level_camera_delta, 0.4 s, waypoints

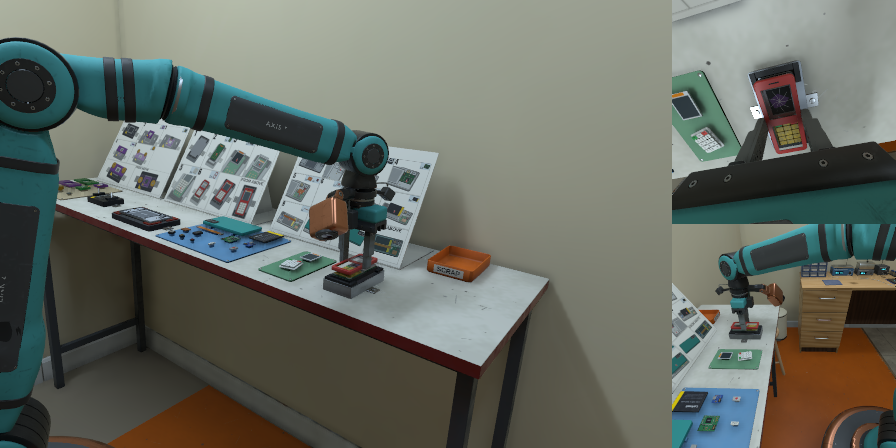R 60 334 913, 1 100 0, 81 -1 -59, 47. Base. Camera 392, 2 27 96, 100 -6 0

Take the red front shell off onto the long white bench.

R526486449500500500490 B500500500
